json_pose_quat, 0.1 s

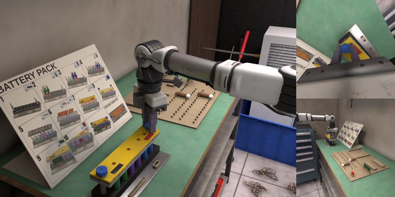R 709 246 96, 1 0 -100, -79 62 -1, 25. Base. Camera 445 924 557, 33 -83 -45, -93 -37 0
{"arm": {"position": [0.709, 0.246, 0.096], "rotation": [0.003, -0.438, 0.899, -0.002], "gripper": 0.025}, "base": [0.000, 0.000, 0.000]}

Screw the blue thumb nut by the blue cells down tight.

{"arm": {"rotation": [0.003, -0.461, 0.887, -0.002], "gripper": 0.017}}
